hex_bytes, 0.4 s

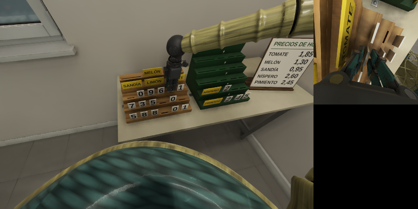R 83 473 488, 0 100 0, 21 0 -98, 20. Base. Head 18 53. Camera 602, 0 80 60, 100 0 0

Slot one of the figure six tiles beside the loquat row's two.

802800804800800800FFF800800800800800
